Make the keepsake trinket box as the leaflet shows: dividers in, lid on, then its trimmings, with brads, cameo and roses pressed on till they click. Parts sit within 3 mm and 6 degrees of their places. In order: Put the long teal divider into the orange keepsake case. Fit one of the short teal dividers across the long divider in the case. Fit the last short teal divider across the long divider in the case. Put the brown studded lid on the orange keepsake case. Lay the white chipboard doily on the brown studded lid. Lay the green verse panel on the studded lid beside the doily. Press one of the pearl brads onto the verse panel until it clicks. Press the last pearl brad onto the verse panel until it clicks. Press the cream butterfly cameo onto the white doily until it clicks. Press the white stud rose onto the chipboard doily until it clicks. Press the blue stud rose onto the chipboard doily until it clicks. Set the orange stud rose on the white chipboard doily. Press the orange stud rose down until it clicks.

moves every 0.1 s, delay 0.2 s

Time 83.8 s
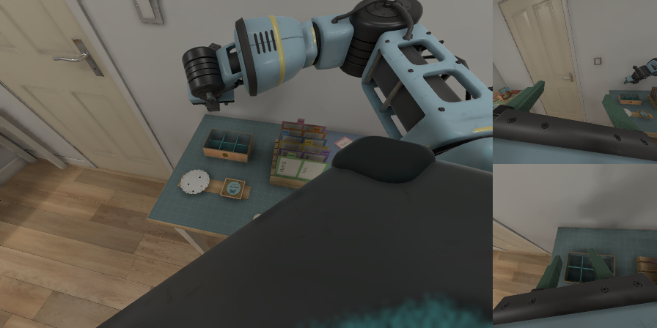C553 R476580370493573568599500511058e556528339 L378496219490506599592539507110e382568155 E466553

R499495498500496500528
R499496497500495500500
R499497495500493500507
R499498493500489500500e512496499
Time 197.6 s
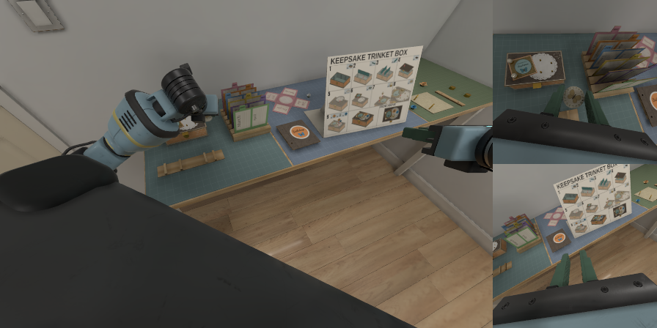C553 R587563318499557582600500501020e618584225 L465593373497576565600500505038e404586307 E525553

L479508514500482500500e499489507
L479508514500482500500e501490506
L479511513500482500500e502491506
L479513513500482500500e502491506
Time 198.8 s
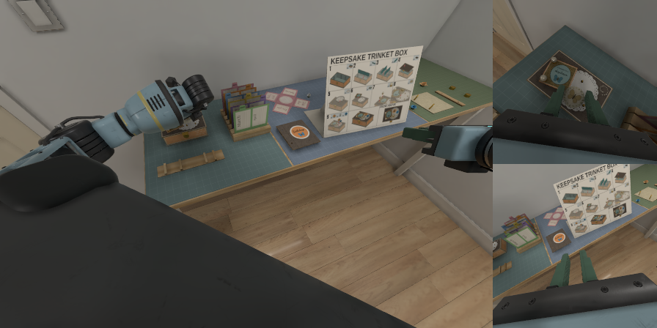C553 R587563317499557582600500501020e618584225 L439610389451576543566500575038e406573316 E525553

hold
hold
L500503500
L500507499e498498500
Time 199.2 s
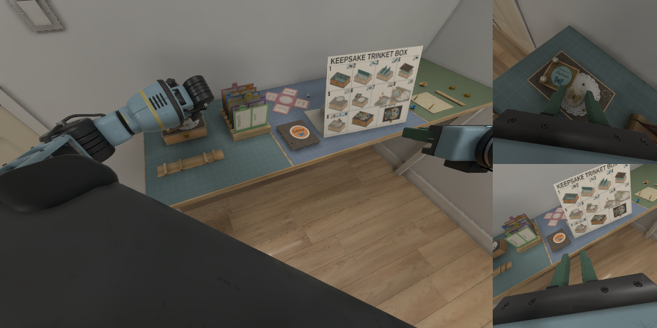C553 R587563318499557582600500501020e618584225 L438611390450576542564500577038e407572317 E525553

L500508499500501499500e497496500
L500506499e497497500
L500504499e498499500
hold
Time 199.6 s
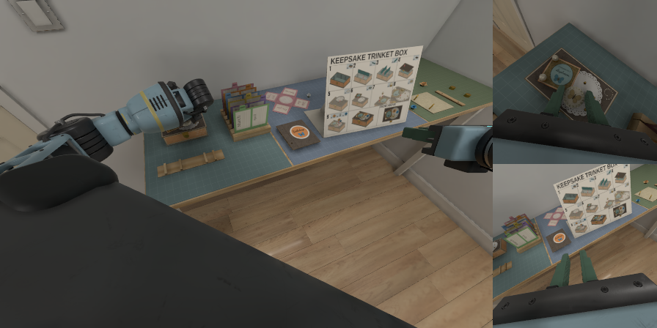C553 R587563318499557582600500501020e618585225 L438613390450576542565500576038e406571317 E525553

hold
hold
L500501500
L499503500e500496501
L499504500500499500500e500495502
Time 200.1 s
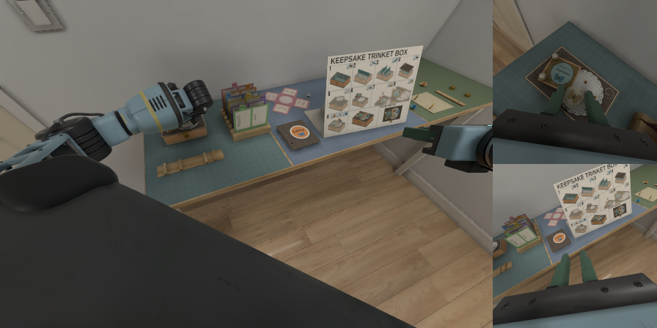C553 R587562317499557582600500501020e618584225 L438614390451576542565500576038e406571316 E525553

L499504500e500496502
L500508500
L500508500
L500512500
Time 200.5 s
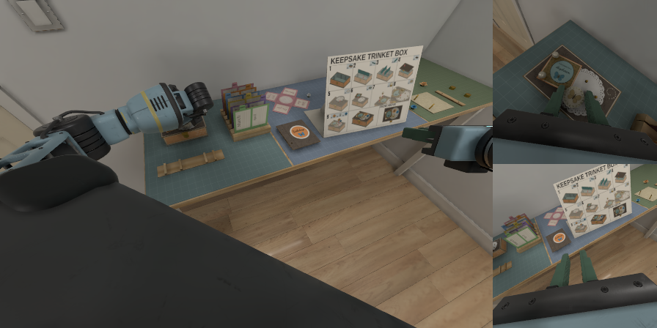C553 R587563318499557582600500501020e618584225 L438616390450576542564499577038e406570317 E525553

L500515500
L500518500
L499519500
L499519500
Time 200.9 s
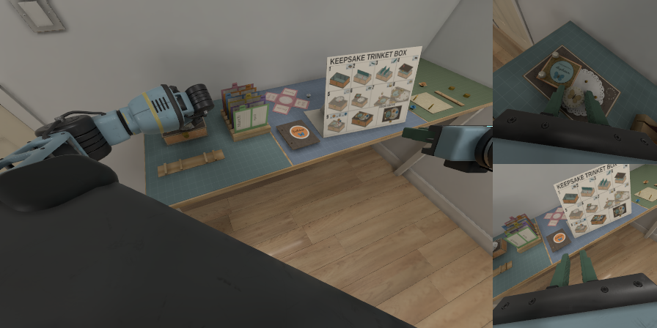C553 R587563318499557582600500501020e618585226 L438616391450575543564499577038e406570318 E525553

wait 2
L499518500
L500515500
L500512500
L500509500
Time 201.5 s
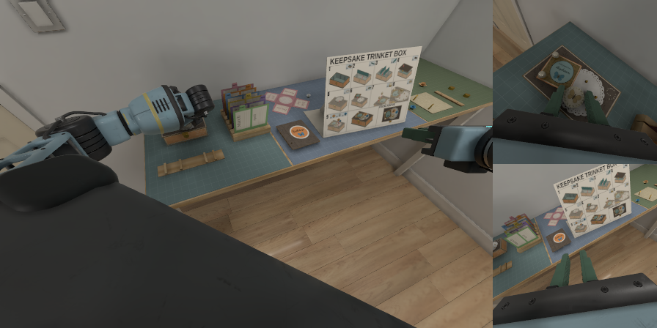C553 R587563318499557582600500501020e618585226 L438616391449574543564499577038e406570318 E525553

L500505500
L500502500e498494501
L500500500e498491502
L500498500e499493502
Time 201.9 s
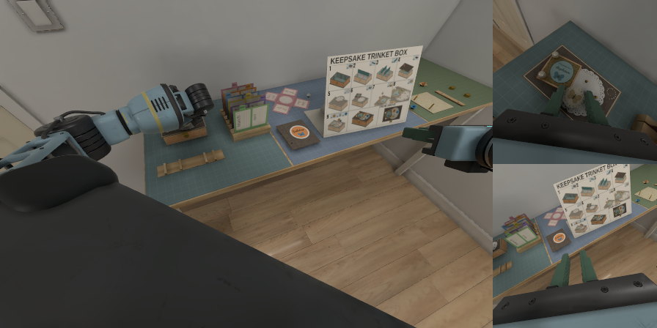C553 R587563317499557582600500501020e618584225 L438616390450575542564499577038e406570317 E525553

Le499496501
L500498500
hold
hold
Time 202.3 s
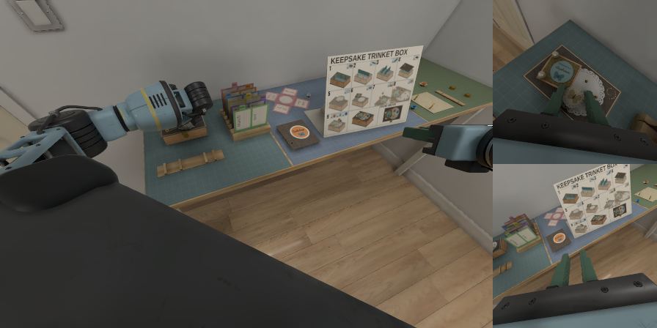C553 R587562317499557582600500501020e618584225 L438615390450576542564500577038e405567318 E525553

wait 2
L500501500
L500502500
L500502499
L500502499
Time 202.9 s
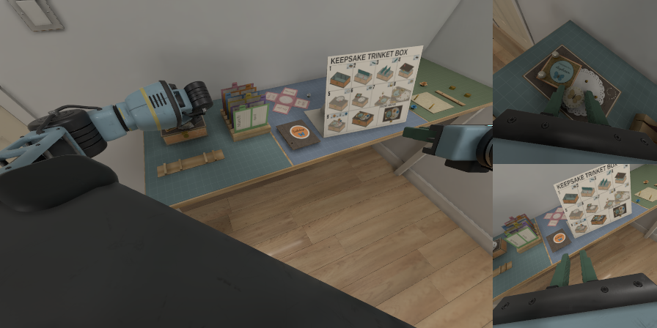C553 R587562317499557582600500501020e618584225 L438615390450576542564500577038e405567318 E525553

hold
L500501500
L500501500500500500510
L500501500500500500507
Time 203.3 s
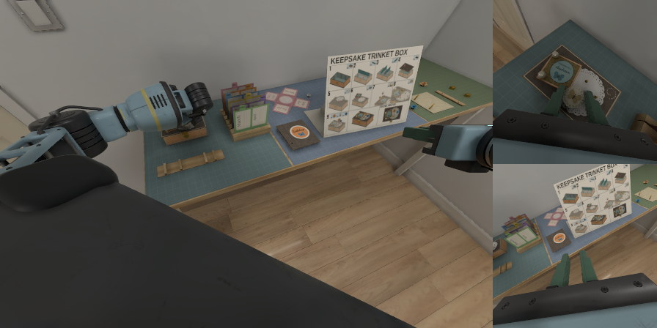C553 R587562317499557582600500501020e618584225 L438616390450576542564499577038e405567318 E525553

hold
hold
L500499500
L501494500
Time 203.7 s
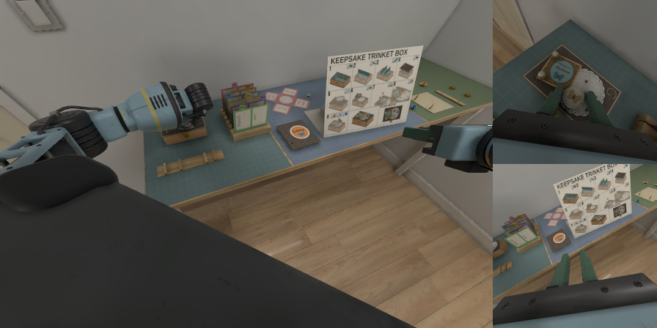C553 R587562317499557582600500501020e618584225 L438616390450576542564499577045e405567318 E525553

L501488499
L503482498
L505478496e499488503
L506478495e499484504
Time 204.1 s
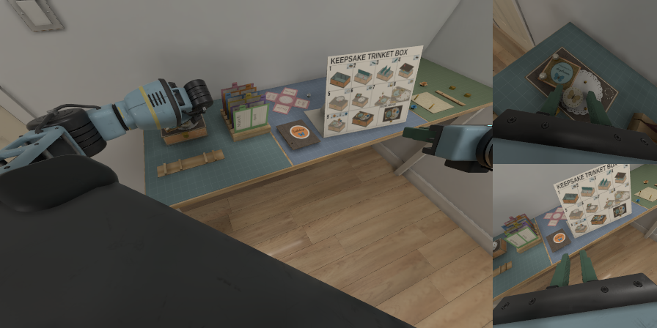C553 R587562317499557582600500501020e618584225 L438612389450576542564500577045e405566318 E525553

L506482495
L503490497
L501497499
hold
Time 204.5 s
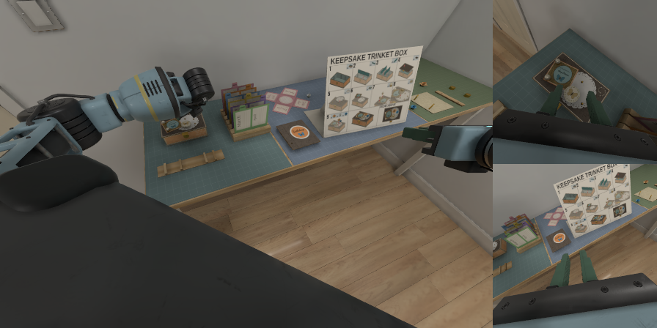C553 R587563318499557582600500501020e618584225 L441604388450576542564499577045e405561319 E525553

hold
L501488502500501500500
L502475504500503500500
L503463505500504500500e498477504
L503458506500504501500e500474505
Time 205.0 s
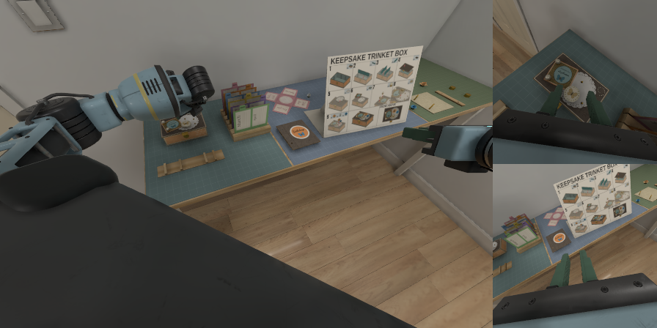C553 R587563318499557582600500501020e618584225 L441602388450576542565500576045e405560319 E525553

L503453507501504501500e501476504
L503454506501504502496e502474504
L504458505502504503500e503476503
L506466504503504503495e503481502
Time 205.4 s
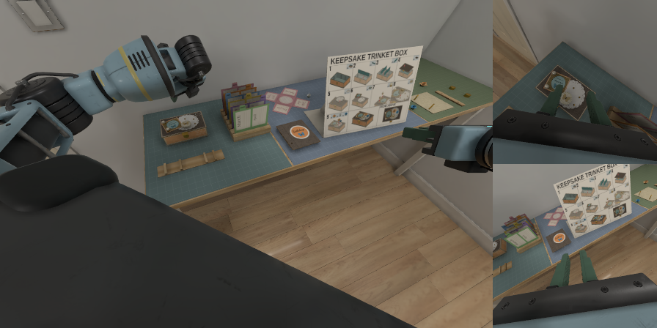C553 R587563318499557582600500501020e618584225 L442584390453575546569500572045e405551321 E525553

L509479502503505503500e502488501
L510490500503505502500
L506496500
hold
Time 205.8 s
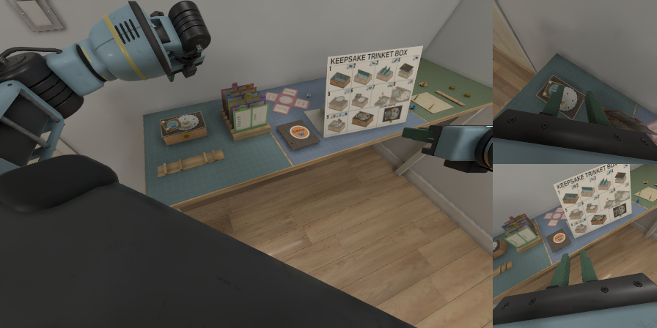C553 R587563318499557582600500501020e618584225 L445569392453571552574500567040e406542322 E525553

hold
hold
hold
B505497500
B513493500
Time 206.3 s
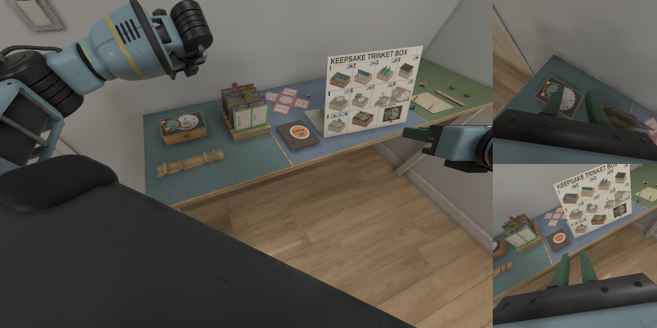C553 R587563318499557582600500501020e618584225 L446568392453570554575499566040e406542322 E525553

B522487501
L504501503499500501500 B530482501
B538477500
B545473500
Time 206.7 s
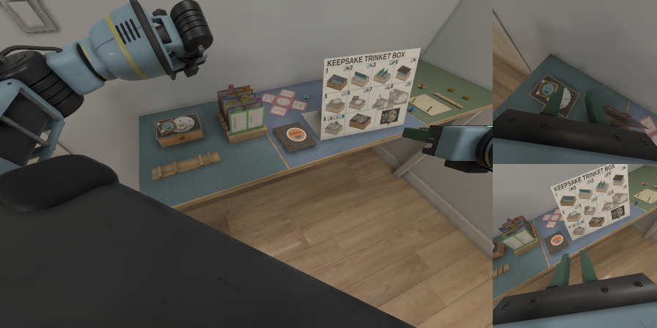C553 R587562317499557582600500501020e617584224 L446568392454570554575499566040e405542322 E525553

B550470501
L501501501 B554468501
B557467501
B558466501
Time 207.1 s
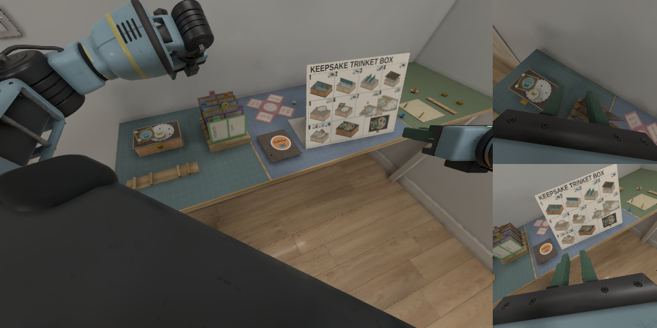C553 R587563318499557582600500501020e615584223 L446568392453570554575500566040e404542321 E525553

B557466501
B556467500
B553468500
L499500500 B548471501
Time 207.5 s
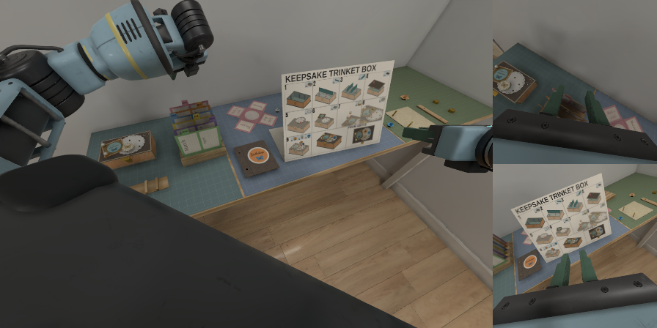C553 R587563317499557582600500501020e615584223 L446568392453570554575500566040e403542320 E525553

B542475501
B535479500
B527484500
B519489500
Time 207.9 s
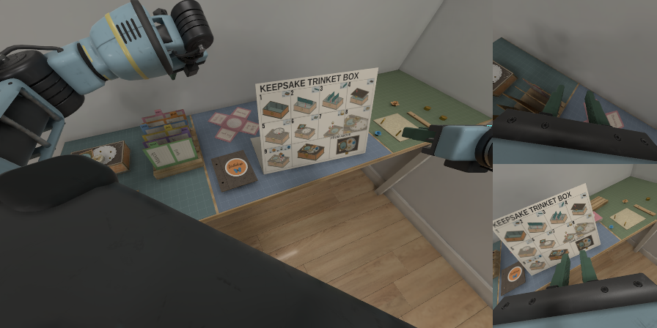C553 R587563318499557582600500501020e616584224 L446568392453570553575500566040e404542321 E525553

B510494500
hold
hold
hold
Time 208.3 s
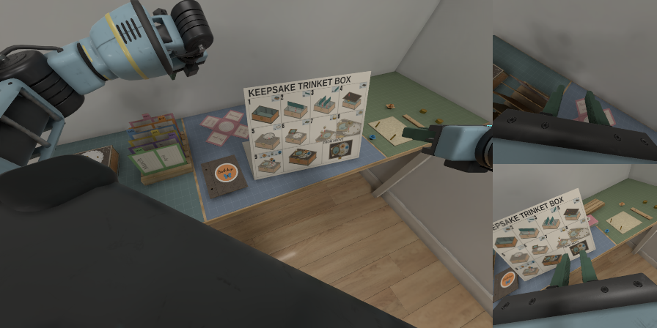C553 R587563318499557582600501501020e617584225 L446568392453570553575501566040e406542322 E525553

hold
hold
hold
hold
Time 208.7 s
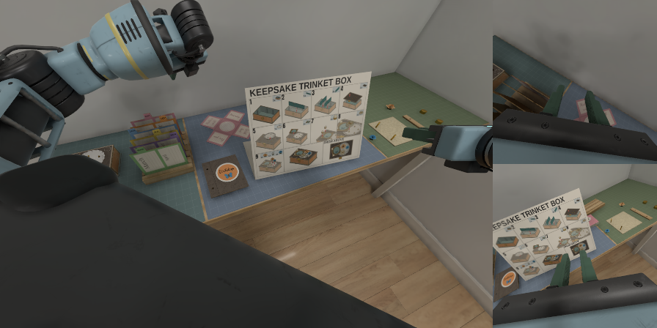C553 R587563317499557582600500501020e618584225 L446568392453570554575500566040e406542322 E525553

L508500505500505500500
L519500511500510500500
L527499515500513500500
L531498517500515500500
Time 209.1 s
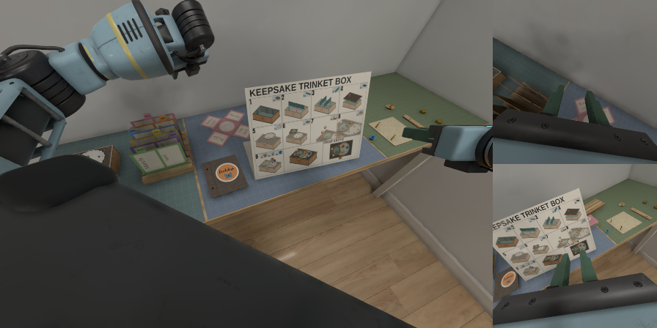C553 R587563318499557582600500501020e618584225 L449568393456570556579500562040e407542323 E525553

L534498518500517500500
L535499519500519500500
L535499519500519499500
L535500518500519499500
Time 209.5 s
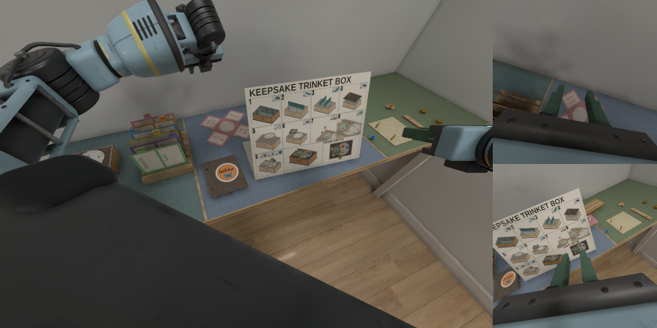C553 R587563318499557582600500501020e618584225 L462568401470570564591501542040e413542325 E525553

L533502514500519499500
L530506509499518500500
L526513504499518500500
L523520500498519499500
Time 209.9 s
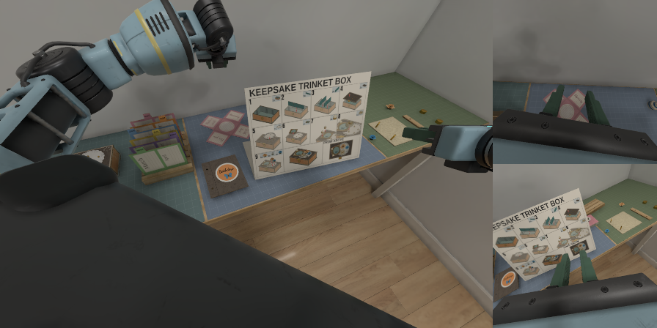C553 R587563318499557582600500501020e618584225 L477568408490571570599500514040e419542327 E525553

L521529498498519500500
L521537498499518500500e497514498
L521545498499518500500e498516498
L521548498500518500500
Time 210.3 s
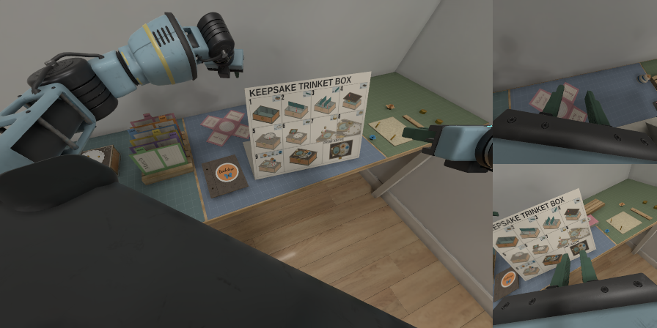C553 R587563318499557582600500501020e618584225 L488578408509573568599500487040e419546327 E525553

L522550498500518500500
L522548499500519499500
L521547499499518499500
L520545498499516500500
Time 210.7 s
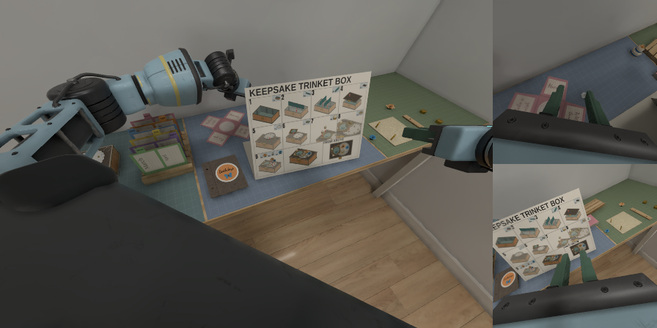C553 R587563318499557582600500501020e618584225 L497599408527573563592500460040e420554326 E525553

L517538498500514500500
L513530499501511500500
L507516500500506500500
L502505500500502500500
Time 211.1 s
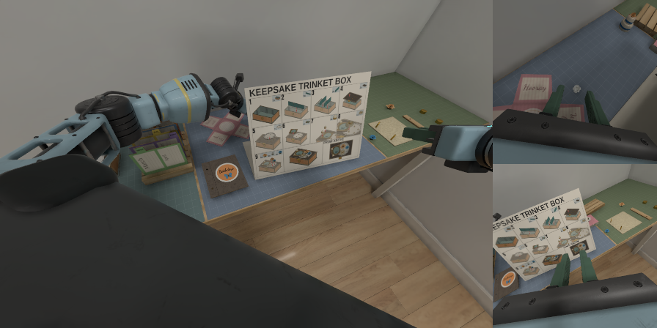C553 R587563317499557582600500501020e618584225 L505617407541573554580499440040e426563325 E525553

hold
L499500499
hold
L500501501
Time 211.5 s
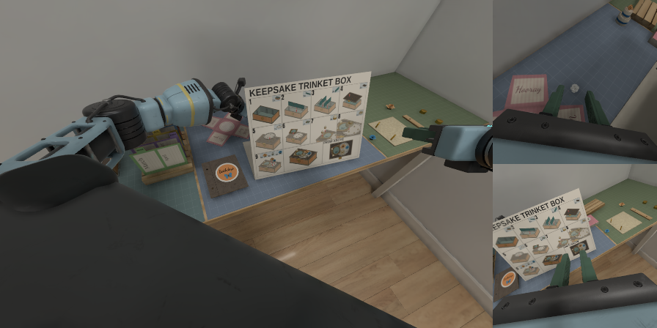C553 R587563318499557582600500501020e618584225 L507620407543573553578499437040e428565325 E525553

L504504504
L508508507
L509512509
L509514509
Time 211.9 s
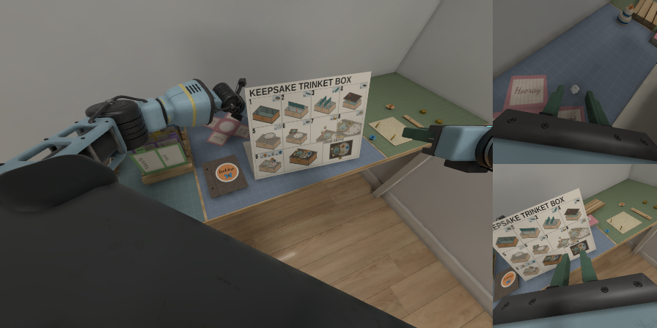C553 R587563318499557582600500501020e618584225 L508621408543573553578499437040e429565325 E525553

L507514507
L504512505
L502509503
L501506501
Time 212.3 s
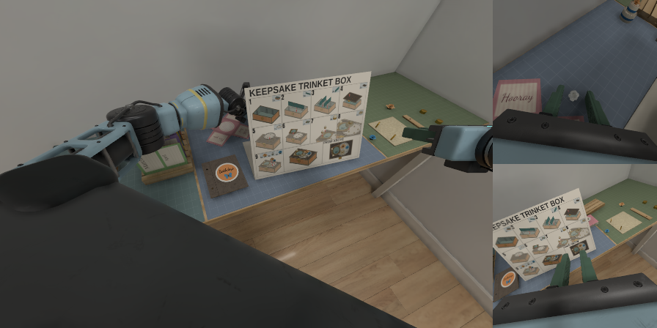C553 R587563318499557582600500501020e618584225 L511627411543573552578499437040e438568325 E525553

hold
hold
hold
L500500500500500500460
hold
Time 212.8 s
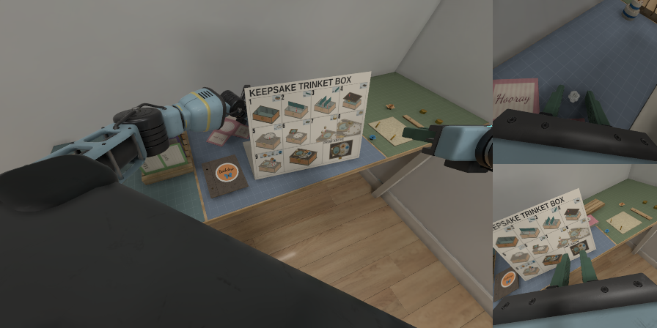C553 R587563318499557582600500501020e618584225 L511629412543573553578499437040e441569324 E525553

hold
hold
hold
hold
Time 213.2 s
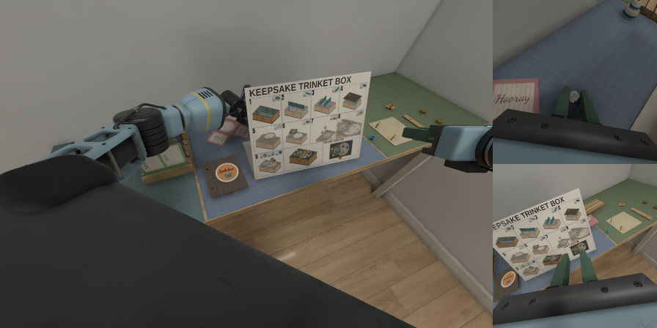C553 R587563318499557582600500501020e618584225 L511629412543573553578499437019e441569324 E525553

L500498500
L500494500
L499489501
L499486501
L500485500
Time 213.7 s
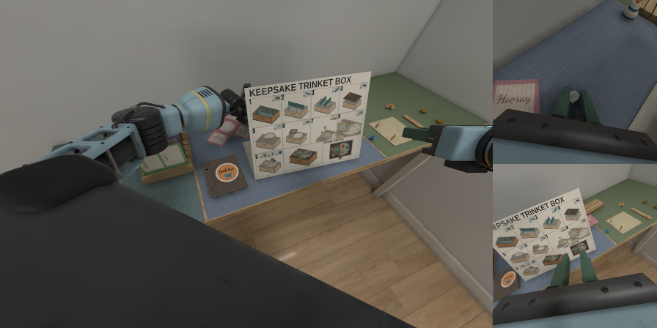C553 R587563318499557582600500501020e618584225 L511628412543573553578499437019e440569324 E525553

L500485500
L500489500
hold
hold
